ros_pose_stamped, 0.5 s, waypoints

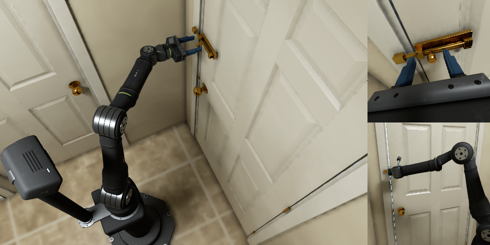R 594 411 1252, 99 -1 -15, 0 -100 1, 60. Camera 162 -429 2425, 17 39 -90, 91 -42 -1
pose: {position: {x: 0.5942, y: 0.4114, z: 1.2522}, orientation: {x: 0.759, y: 0.000, z: 0.651, w: 0.004}}
gripper: {position: 0.0604}

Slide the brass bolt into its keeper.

pose: {position: {x: 0.5173, y: 0.4086, z: 1.2635}, orientation: {x: 0.759, y: -0.001, z: 0.651, w: 0.003}}
